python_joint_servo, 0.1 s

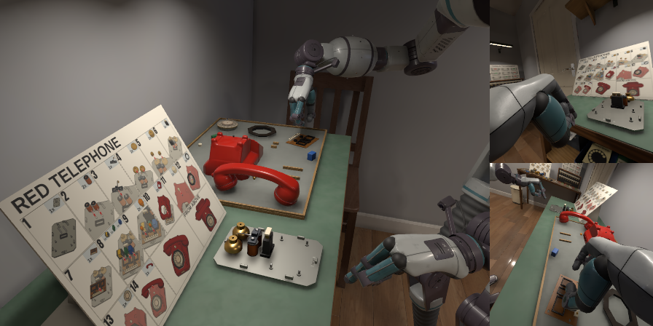R joints -26 43 39 119 87 -72 -38, 333 -495 78, -11 18 -98, 83 56 1, 19, tips 24 31 133, 25 86 135, 9 54 93. L joints -2 14 -8 121 -4 -23 42, 578 148 44, 61 -37 -70, -79 -24 -57, 0, tips 29 -54 100, 26 -59 153, 8 -54 93. Torso joints 523. Base. Camera 924 523 503, -31 -84 -44, -94 34 1
right.servo_j([-0.450, 0.756, 0.688, 2.080, 1.526, -1.265, -0.661])
right.gripper.move(0.019)
right.move_thumb(0.024, 0.031, 0.133)
right.move_index(0.025, 0.086, 0.135)
right.move_middle(0.009, 0.054, 0.093)
left.servo_j([-0.039, 0.253, -0.148, 2.113, -0.075, -0.406, 0.736])
left.gripper.move(0.000)
left.move_thumb(0.029, -0.054, 0.100)
left.move_index(0.026, -0.059, 0.153)
left.move_middle(0.008, -0.054, 0.093)
torso.move(0.523)
base.move(0.000, 0.000, 0.000)

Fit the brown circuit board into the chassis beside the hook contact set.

right.servo_j([-0.454, 0.747, 0.678, 2.056, 1.519, -1.260, -0.693])
right.move_middle(0.009, 0.055, 0.093)
left.servo_j([-0.039, 0.252, -0.148, 2.114, -0.077, -0.407, 0.735])
left.move_thumb(0.030, -0.055, 0.100)
left.move_index(0.026, -0.060, 0.154)
